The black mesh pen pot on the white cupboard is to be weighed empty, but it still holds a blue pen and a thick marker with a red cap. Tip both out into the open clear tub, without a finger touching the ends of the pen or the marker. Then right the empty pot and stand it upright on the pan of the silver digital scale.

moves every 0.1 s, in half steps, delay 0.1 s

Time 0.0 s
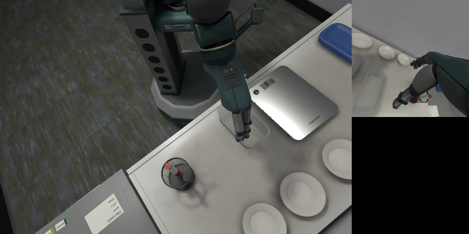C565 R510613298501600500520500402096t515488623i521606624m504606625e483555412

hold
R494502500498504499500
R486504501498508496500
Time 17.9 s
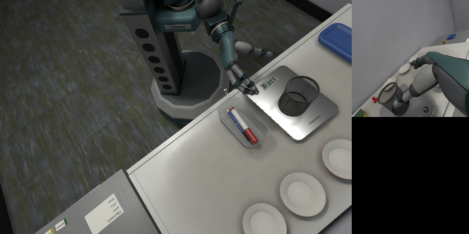C565 R531629331582535454451501413096t515488623i522605624m504607625e481547435

done
